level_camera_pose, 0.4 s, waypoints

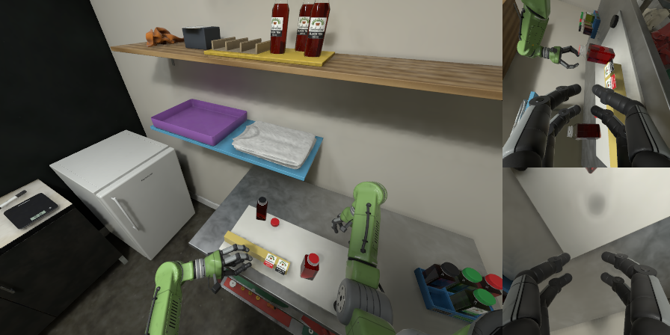R 385 689 398, 5 100 4, -61 0 79, 46, tips 18 -31 147, 18 31 146, -18 31 147, -18 -31 146. L -17 684 300, 94 16 29, -10 97 -22, 15, tips 19 16 147, 18 -15 147, -18 -15 147, -18 15 146. Base. Camera 825, 0 65 76, 100 0 0
R596672349505600504439500579046t500500500i500500500m500500500r500500500 L496671325594516529490597478015t500500500i500500500m500500500r500500500 B500500500

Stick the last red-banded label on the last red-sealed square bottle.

R569677362504600506401504510046 L509679316597512523491598483015t500499500
